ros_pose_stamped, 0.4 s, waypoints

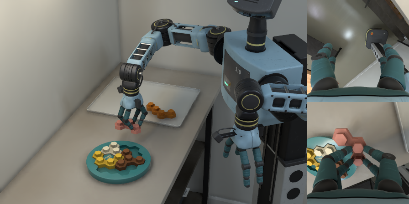R 421 -241 92, 0 -1 -100, -94 -33 0, 22, tips 18 -19 130, 19 20 131, -19 20 131, -19 -19 131. L 280 402 319, 0 0 -100, 0 -100 0, 112, tips 19 66 131, 19 -66 131, -19 -66 131, -19 66 131. Base. Camera 819 1384 1174, -24 -82 -51, -96 29 -1
right_pose: {position: {x: 0.4214, y: -0.2405, z: 0.0916}, orientation: {x: 0.815, y: -0.580, z: 0.001, w: 0.003}}
right_gripper: {position: 0.0223}
right_thumb: {thumb_x: 0.0182, thumb_y: -0.0188, thumb_z: 0.1302}
right_index: {index_x: 0.0186, index_y: 0.0196, index_z: 0.1306}
right_middle: {middle_x: -0.0186, middle_y: 0.0200, middle_z: 0.1307}
right_ring: {ring_x: -0.0186, ring_y: -0.0189, ring_z: 0.1310}
left_pose: {position: {x: 0.2798, y: 0.4016, z: 0.3186}, orientation: {x: 1.000, y: 0.000, z: -0.001, w: 0.000}}
left_gripper: {position: 0.1117}
left_thumb: {thumb_x: 0.0186, thumb_y: 0.0661, thumb_z: 0.1310}
left_index: {index_x: 0.0186, index_y: -0.0661, index_z: 0.1310}
left_middle: {middle_x: -0.0186, middle_y: -0.0661, middle_z: 0.1310}
left_ring: {ring_x: -0.0186, ring_y: 0.0661, ring_z: 0.1310}
base: {forward: 0.0000, left: 0.0000, turn_left: 0.000}

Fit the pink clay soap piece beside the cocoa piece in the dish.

right_pose: {position: {x: 0.4393, y: -0.1545, z: 0.0872}, orientation: {x: 0.726, y: -0.688, z: 0.001, w: 0.000}}
right_gripper: {position: 0.0076}
right_thumb: {thumb_x: 0.0183, thumb_y: -0.0121, thumb_z: 0.1279}
right_index: {index_x: 0.0186, index_y: 0.0084, index_z: 0.1269}
right_middle: {middle_x: -0.0186, middle_y: 0.0085, middle_z: 0.1270}
right_ring: {ring_x: -0.0186, ring_y: -0.0074, ring_z: 0.1273}
left_pose: {position: {x: 0.2796, y: 0.4022, z: 0.3184}, orientation: {x: 1.000, y: 0.000, z: -0.001, w: 0.001}}
base: {forward: 0.0001, left: 0.0001, turn_left: 0.000}
